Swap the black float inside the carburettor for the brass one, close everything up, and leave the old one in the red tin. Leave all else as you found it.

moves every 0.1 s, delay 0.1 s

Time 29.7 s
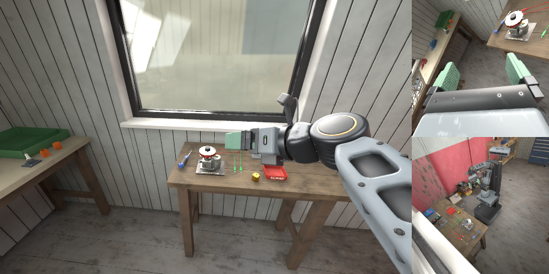C528 R519551337438541567578541548094e536550222 E508528

hold
R500498500
R500494500e500494500
R500488500e500486500
R500482500e500481500
R500477500e500479500
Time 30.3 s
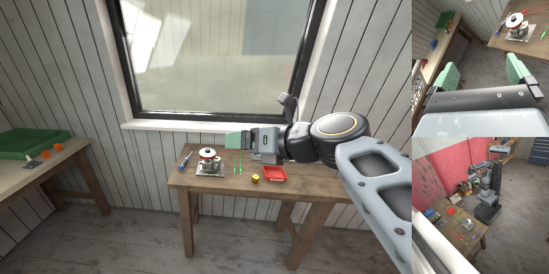C528 R519550337438541567578541548094e536551222 E508528

R500474500e500478501
R500475500e500478501
R500478500e500479500
R500480500e500480500
R500480500e500480500
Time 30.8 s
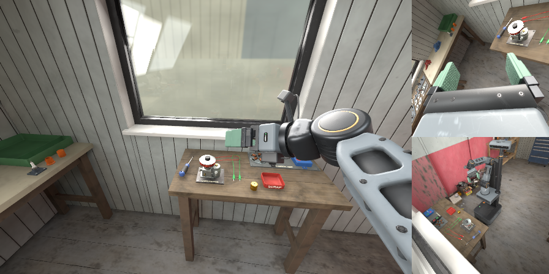C528 R518549337438541567578541548094e536551222 E508528

R500480500e500480500
R500480500e500480500
R500480500e500480500
R500480500e500480500
R501481500e500480500
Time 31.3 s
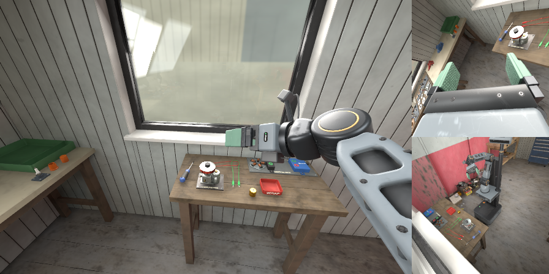C528 R518549337438541567578541548094e536551222 E508528

R501481500e500480500
R500480500e500480500
R500481500e500480500
R500484500e500480499
R500490500e500485499
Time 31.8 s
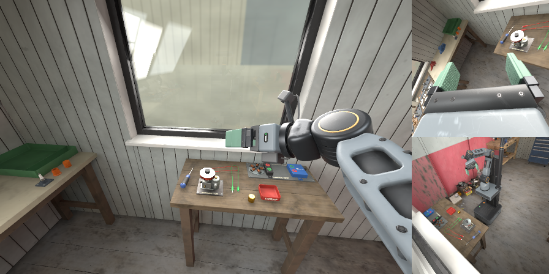C528 R519549337438541567578541548094e536551222 E508528

Re500493499
hold
hold
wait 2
B500500501
B500500507
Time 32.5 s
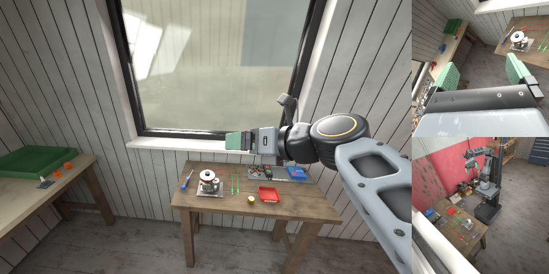C528 R519551337438541567578541548094e536550222 E508528

B500500518
B501500532
R499499500 B501500544
B501500554
B501500561
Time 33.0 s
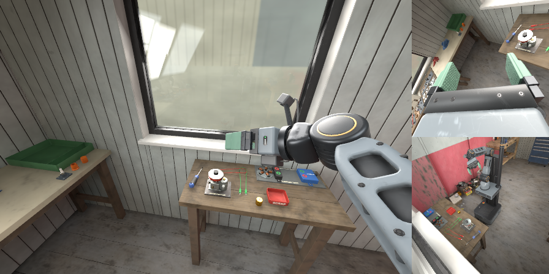C528 R518551337438541567578541548094e536550222 E508528

B502500567
R500500500 B502500572
B502500576
B501500577
R500500500 B501500576
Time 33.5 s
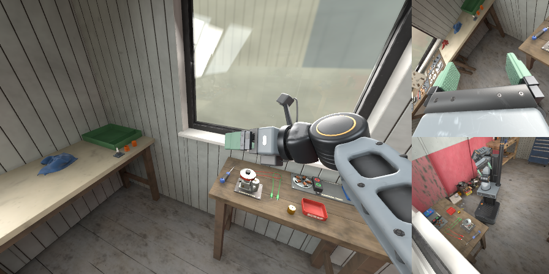C528 R518551337438541567578541548094e536550222 E508528

B502500572
B502500567
B501500559
B501500551
B501500540
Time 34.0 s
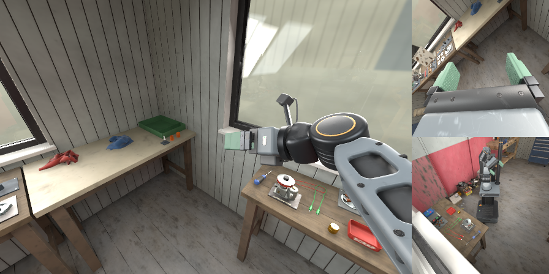C528 R518551337438541567578541548094e536550222 E508528

B501500529
R501500500 B500500517
B501500506
B508500498
B518500494
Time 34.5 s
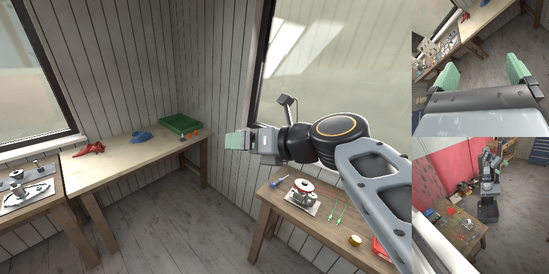C528 R518551337438541567578541548094e536550222 E508528

B529500491
B540500489
B549499487
B556499484
B560499484
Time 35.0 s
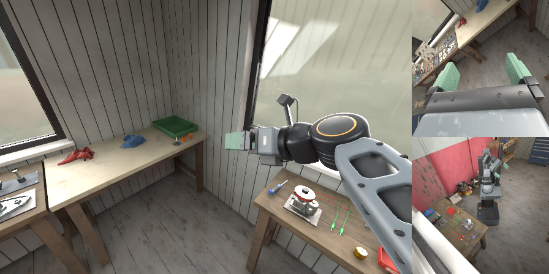C528 R518551337438541567578540548094e536550222 E508528

B564499485
B565499484
B565499483
B561499484
B556499485
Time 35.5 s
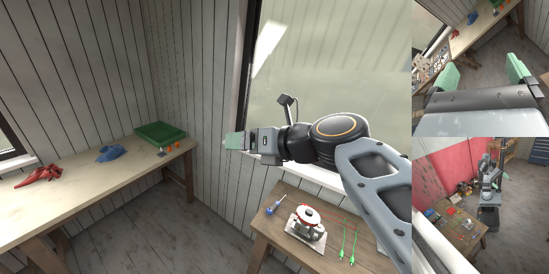C528 R518551337438541567578541548094e536550222 E508528

B550499487
B542499490
B533500493
B522500496
B510500497
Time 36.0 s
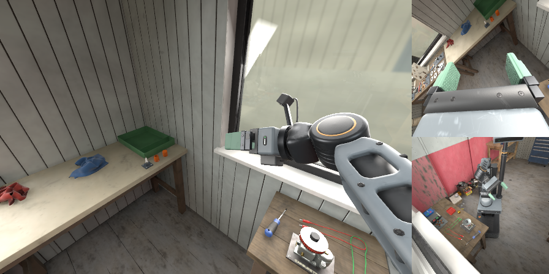C528 R518551337438541567578541548094e536550221 E508528

hold
hold
hold
hold
hold
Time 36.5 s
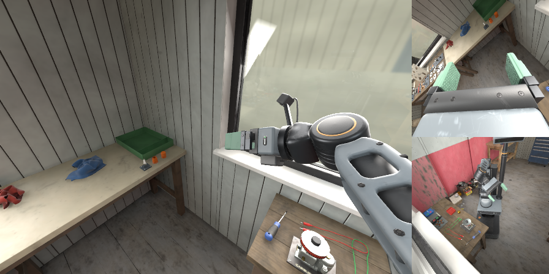C528 R518551337438541567578541548094e536550222 E508528

hold
E490504
E466514
E433527
E400540
E375550
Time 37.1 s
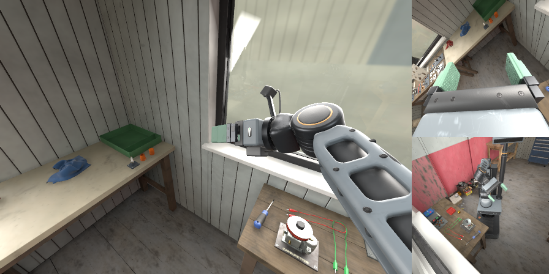C531 R505550339430541559572541557094e536549227 E501531

E360556
E358557
E369553
E392543
E425530
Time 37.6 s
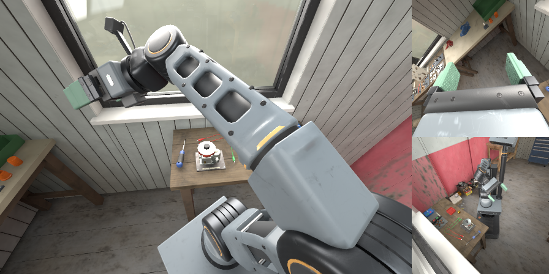C548 R429543320409541498516541590094e527543257 E460547

hold
hold
hold
hold
hold
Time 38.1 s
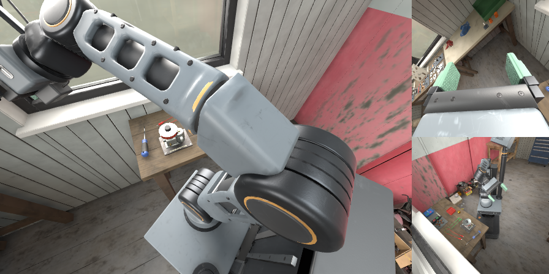C553 R408541302412541475493541591094e519541265 E445553

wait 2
R512498522503503497483
R525497544506506495474
R530504552507507493500
R529513551506507492467
R528521550506507492500
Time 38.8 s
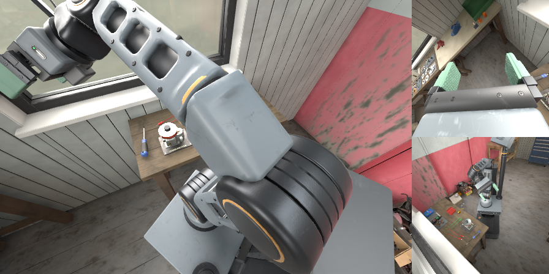C554 R417542316414548484501534594087e512540261 E445553

R528527548506507491478
R527533545506507491500
R525537542505506491500
R523543539505506490500
R521547535505505490500
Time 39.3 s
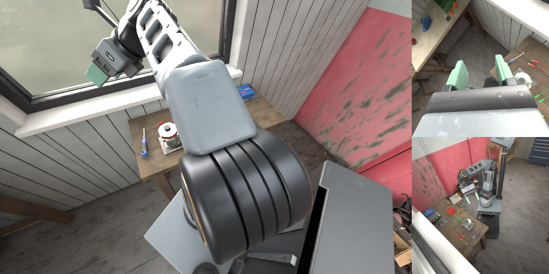C554 R432557341421562499517523596056e502538263 E445553

R519550530504504490500
R517554526504504490500
R513556521504504490500
R511557516503503490500
R509558512503503490500
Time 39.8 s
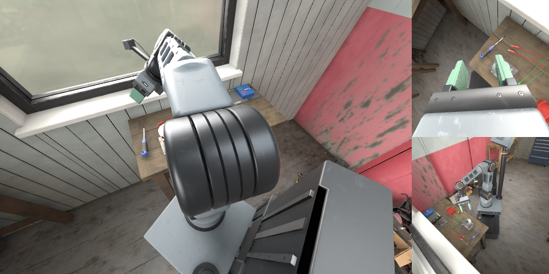C554 R441585357434575511528512595056e498536271 E445553

R508559509503503490500
R506559506503502490500
R504556505502502490500
R503539502501501494500
R502520500
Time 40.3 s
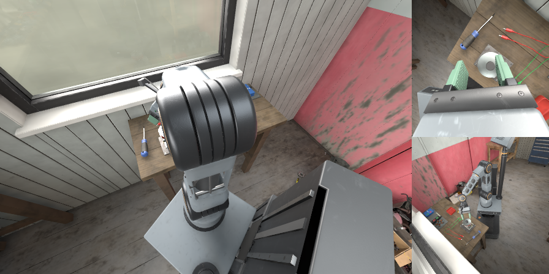C554 R445617362449585517534502594056e494535283 E445553

R501507500
R499502500
R499501500
hold
hold
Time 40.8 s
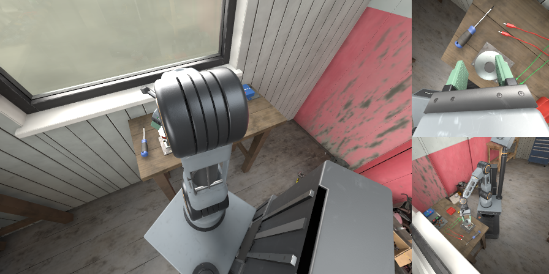C554 R445622362451585517534501594056e493535285 E445553

hold
E507500
E528498
E559496
E592494
E620492
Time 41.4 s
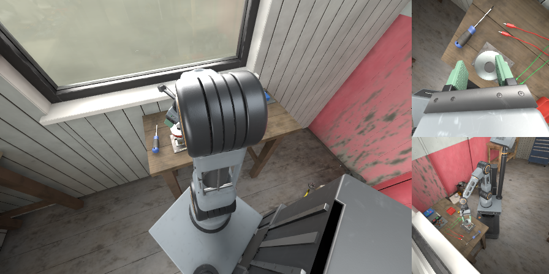C553 R465623368454585524547501588056e501535285 E453553

E639491
E646490
E641490
E624492
E597494
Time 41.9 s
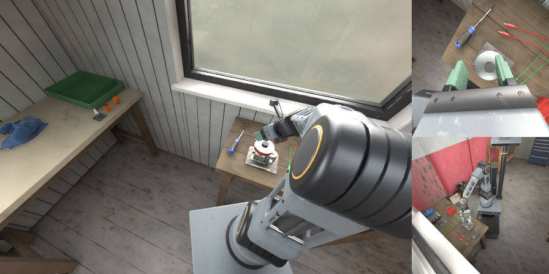C550 R566623352483585549595501533056e536536266 E496550

E562496
hold
hold
hold
hold
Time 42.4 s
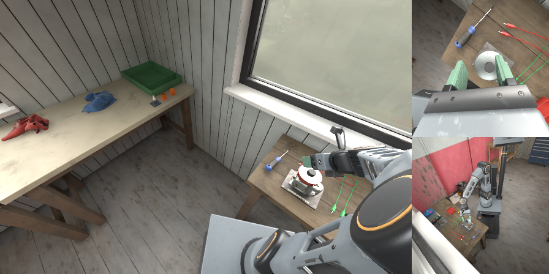C549 R597624327497585552600501505056e544536253 E512549

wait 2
R506510499500500500494
R511520498500500500491
R510525499
R506523499
R502518499
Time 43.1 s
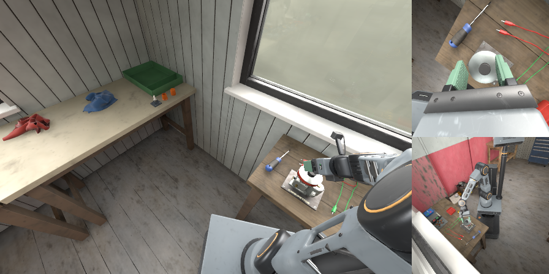C549 R600631327497585552600501505056e550537258 E512549

R501513499
R500507500
hold
hold
R500500500500500499460
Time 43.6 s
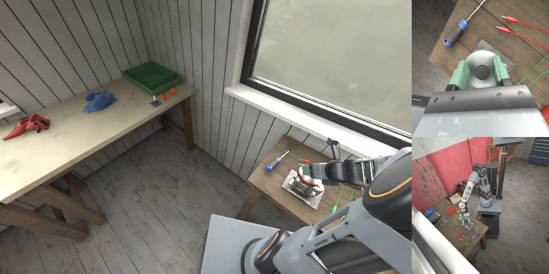C549 R601637327497585552600501505047e554538261 E512549

R500500500500500500460
R500500500500500500460
R500500500
R499499500500500500460
R500499500500500500467
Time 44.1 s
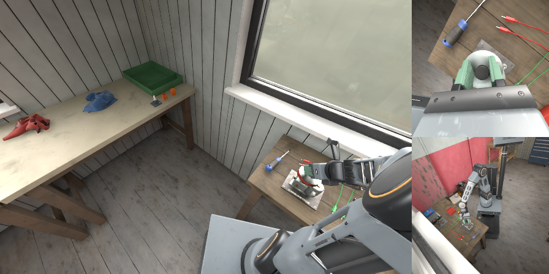C549 R601637327498585552600500505029e553538261 E512549

hold
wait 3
R499496500
R500493500
R500489500
R500486500
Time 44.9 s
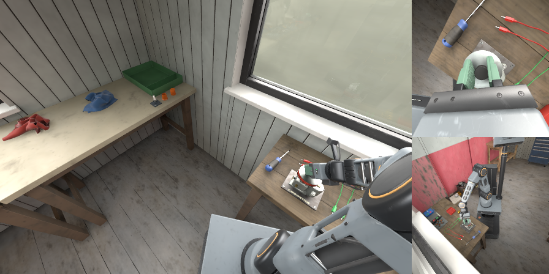C549 R601636327497585552600500505027e553538260 E512549

R500490500
R501492501
R500492500
R500493500
R500496500
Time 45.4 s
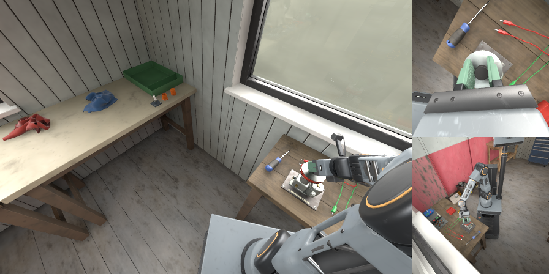C549 R601631327497585552600500505027e550537258 E512549

hold
hold
R510500477
R519501453500501500500
R521505444
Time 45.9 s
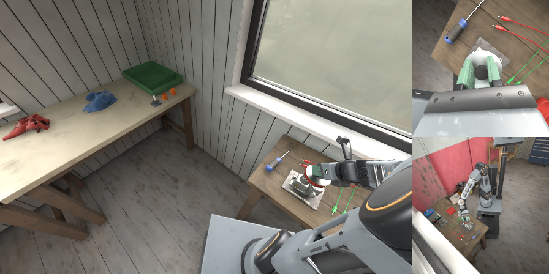C549 R604630320497585552600500505027e549537256 E512549

R520512446500501500500
R520521449
R519528452
R516538460499501500500
R512546469
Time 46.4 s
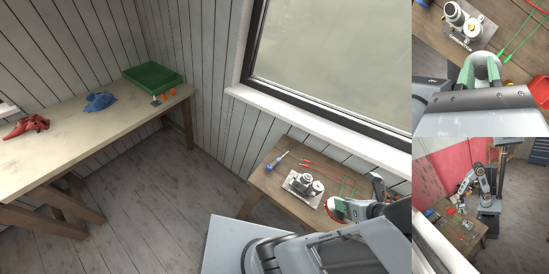C549 R615640292498585553600500503027e555537254 E512549

R507544482
R503537491
R500523497
R500511499
R500504500
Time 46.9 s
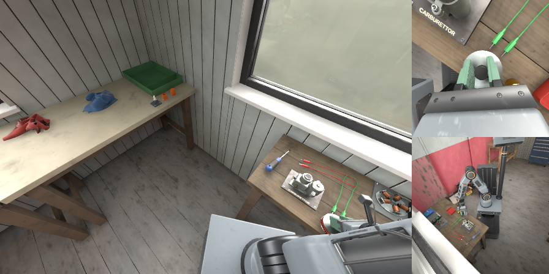C549 R617659285499585553600500502027e574543255 E512549

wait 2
R500501500
R500500500499501501520
hold
R500500500500500500500
hold
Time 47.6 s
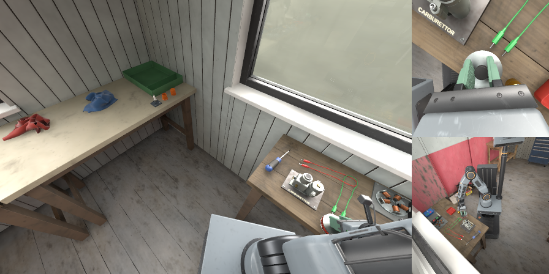C549 R618659285499585553600501502030e575544255 E512549

hold
hold
R500497501
R499486502499497498500
R496473505497492495507
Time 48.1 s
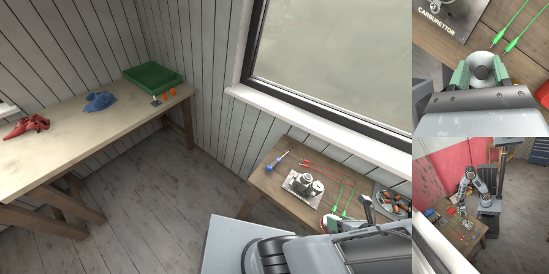C549 R617659285499585553600500502047e575543255 E512549

R487468514494481489500
R479469524492470485511
R473476531491464484500
R470484534491462485510
R469490536491461487500
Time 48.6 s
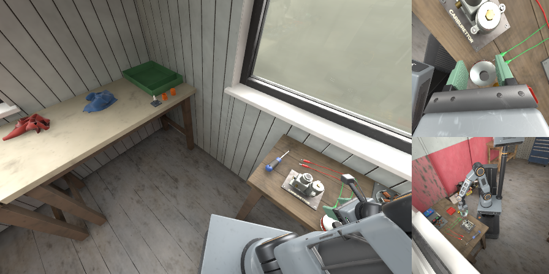C549 R609644295498591541588482543058e554537255 E512549

R469493536491461487503
R469495536492461487500
R469497537493461487500
R468499539493461487500
R468501540494461487500
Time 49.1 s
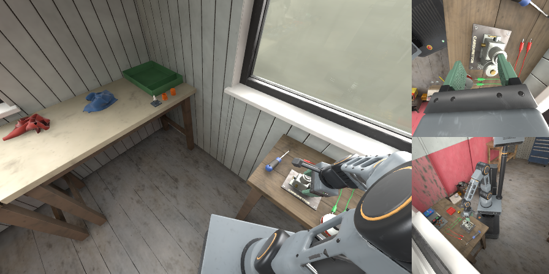C549 R592640315499597523529478593064e547537256 E512549

R468504541494461486500
R467508541494461486500
R467516540493462487500
R472522535493467488500
R483519522496480493500
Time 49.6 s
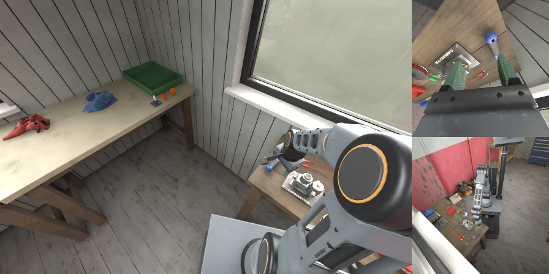C549 R574643337513598514455493589064e548538269 E512549

R494512507499493498500
R500506500
hold
R500502500
hold
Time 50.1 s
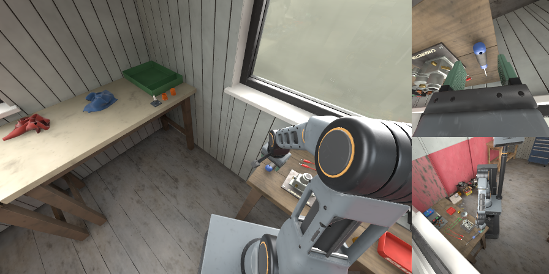C549 R570649342517598513439500579064e548541276 E512549

hold
hold
R505505501501500492497
R509511503503500484500
R508513506506500484500
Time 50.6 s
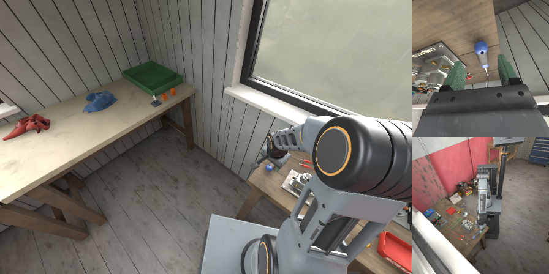C549 R571651343525596514439504579064e548541278 E512549

R508512506508499487500
R508512505509499491500
R506513505510499495489
R506516506508499498500
R507518505506500499500
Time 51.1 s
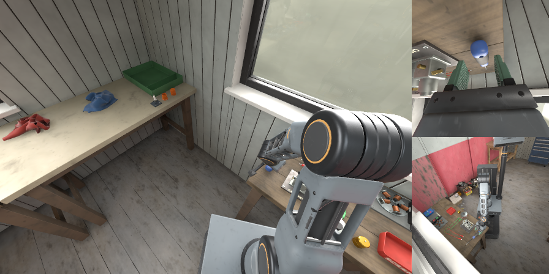C549 R576658346542586529439503579050e547544284 E512549

R505517504503500500500
R502513502
R501507500
hold
hold
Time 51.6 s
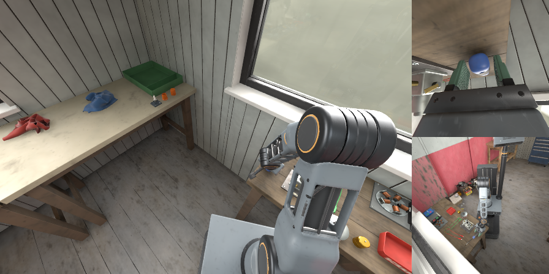C549 R577665347542585532439500579050e549548292 E512549

R500500500500500500460
R500500501500500500460
R500500501500500500460
R500500500500500500460
R500500500500500500462
hold
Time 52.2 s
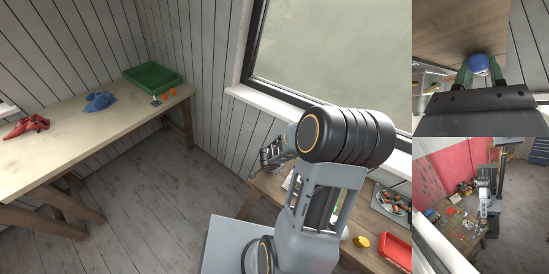C549 R577665347542585532439500579033e549548292 E512549

hold
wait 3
R503480498501506499500
R505461496502512497500
R507451492503519499500
R510450489502526502500
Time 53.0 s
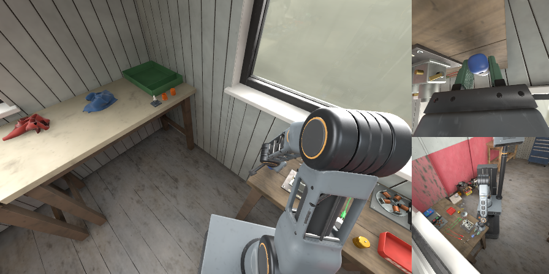C549 R578657346546584529446500584033e548544285 E512549

R514453482501530508500
R516457476500531514500
R517464473501531519500
R518470472502530523500
R518476472503529525500
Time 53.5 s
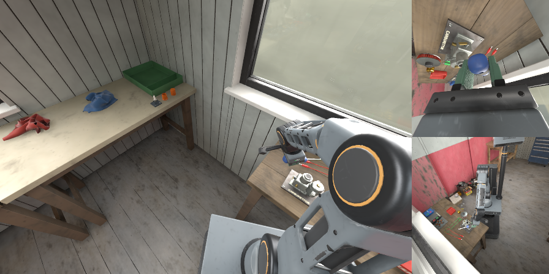C549 R585633335537592507499493600033e546538265 E512549

R518480473505527526500
R518484474508525527500
R518487475510524526500
R518489476513524526500
R517491477516523525500
